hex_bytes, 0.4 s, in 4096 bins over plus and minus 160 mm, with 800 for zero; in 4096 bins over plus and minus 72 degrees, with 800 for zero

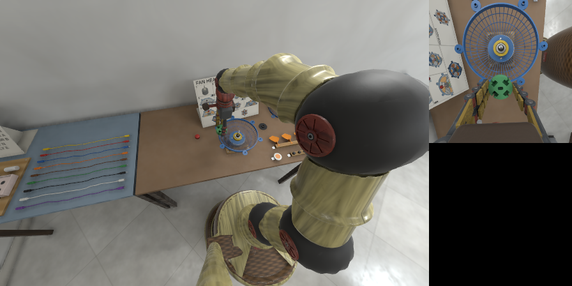R 38 599 450, -2 100 0, 21 1 -98, 56. Base. Camera 791, 0 86 52, 100 0 0

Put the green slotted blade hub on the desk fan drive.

BF582E7F48008058209E5800800800
